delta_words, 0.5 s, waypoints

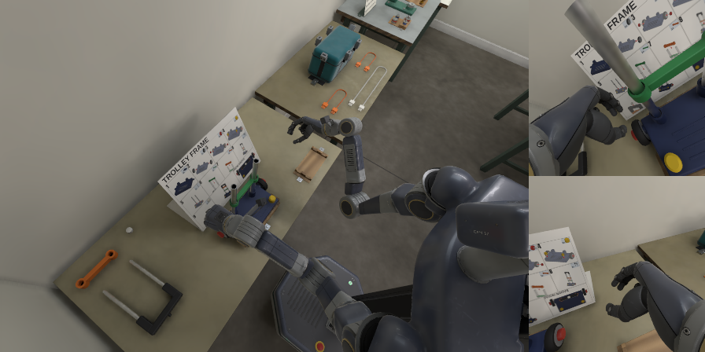R 205 821 663, -61 76 -21, -34 0 94, 34, tips 15 22 125, 24 71 125, 6 72 125, -10 40 66, -22 39 60. L -66 857 299, -5 100 9, 81 9 -58, 26, tips 15 -26 124, 24 -67 126, 6 -67 126, -10 -40 66, -21 -39 60. Base. Camera 1016, 9 87 49, 99 -10 0

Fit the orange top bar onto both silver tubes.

R right 0 open 1t500500500i500500500m500500500r500500500l500500500 L right 9 down 12 near 7 tipnear 1 ccw 1t500501500i500500500r500500500l500500500 B500500500
